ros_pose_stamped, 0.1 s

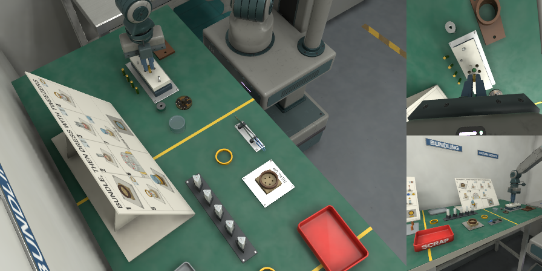R 438 13 73, 0 -1 -100, -95 31 0, 6. Camera 697 757 980, -25 -44 -86, -83 56 -5
pose: {position: {x: 0.4378, y: 0.0134, z: 0.0733}, orientation: {x: 0.589, y: -0.808, z: 0.003, w: 0.002}}
gripper: {position: 0.0064}

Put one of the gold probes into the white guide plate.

pose: {position: {x: 0.4378, y: 0.0135, z: 0.0675}, orientation: {x: 0.589, y: -0.808, z: 0.003, w: 0.002}}
gripper: {position: 0.0039}
